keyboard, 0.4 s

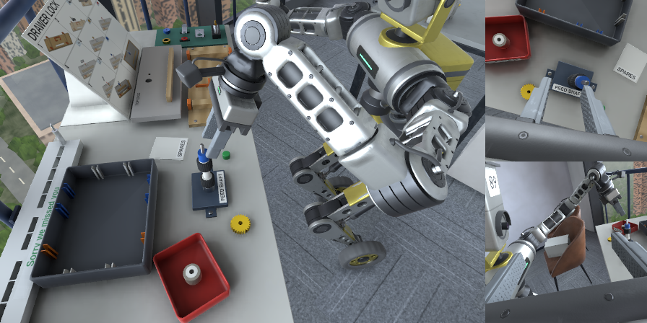R 61 229 860, 24 7 -97, -97 4 -24, 110. L -60 372 363, -41 91 -9, -22 0 98, 39. Base. Camera 564, -1 76 65, 100 1 0

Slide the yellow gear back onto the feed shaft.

L> d33 f62 s43 q6 z23
